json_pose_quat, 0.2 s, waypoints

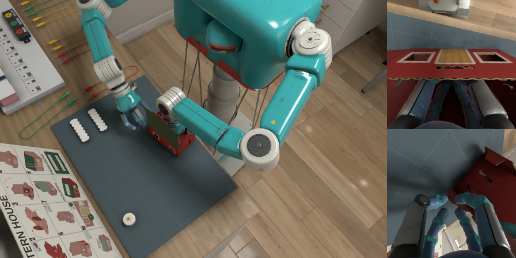R 435 -15 55, 2 65 -76, 9 75 65, 21, tips 0 -18 124, 17 0 123, 0 17 123, -17 0 123. L 383 76 22, 3 0 -100, -75 66 -2, 0, tips 0 4 122, 6 0 122, 0 -5 122, -6 0 122. Base. Camera 707 453 1017, -35 -31 -88, -71 71 4
{"right": {"position": [0.435, -0.015, 0.055], "rotation": [0.005, -0.047, -0.936, -0.348], "gripper": 0.021, "thumb": [0.000, -0.018, 0.124], "index": [0.017, 0.000, 0.123], "middle": [0.000, 0.017, 0.123], "ring": [-0.017, 0.000, 0.123]}, "left": {"position": [0.383, 0.076, 0.022], "rotation": [0.012, -0.410, 0.912, -0.007], "gripper": 0.000, "thumb": [0.000, 0.004, 0.122], "index": [0.006, 0.000, 0.122], "middle": [0.000, -0.005, 0.122], "ring": [-0.006, 0.000, 0.122]}, "base": [0.000, 0.000, 0.000]}

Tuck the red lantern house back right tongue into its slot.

{"right": {"position": [0.435, -0.010, 0.054], "rotation": [0.033, -0.120, -0.929, -0.349], "gripper": 0.022, "index": [0.018, 0.000, 0.123]}, "left": {"position": [0.383, 0.077, 0.011], "rotation": [0.011, -0.411, 0.911, -0.005], "thumb": [0.000, -0.024, 0.099], "index": [-0.032, 0.000, 0.085], "middle": [0.000, 0.032, 0.084], "ring": [0.032, 0.000, 0.084]}}
